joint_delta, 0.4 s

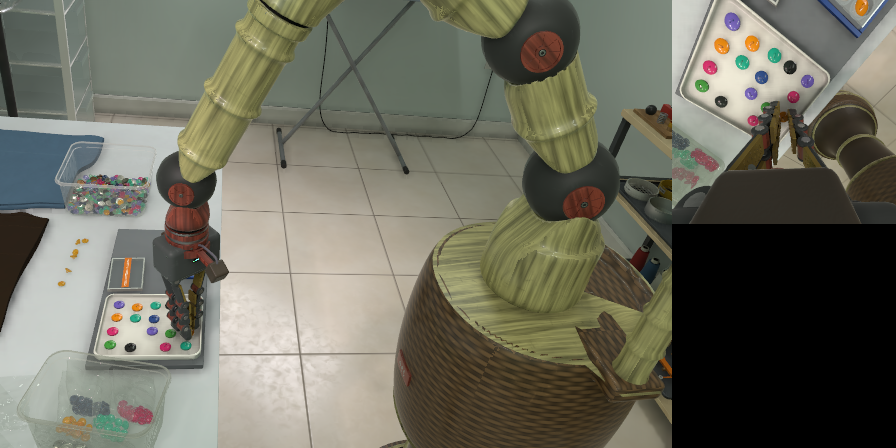R joints 11 32 21 102 -1 24 45, 557 -104 780, 0 0 -100, -82 -57 1, 11. Torso joints 200. Base. Camera 559 649 1527, -24 -79 -57, -97 19 14

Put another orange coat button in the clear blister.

R500500500500500500500489 B500500500
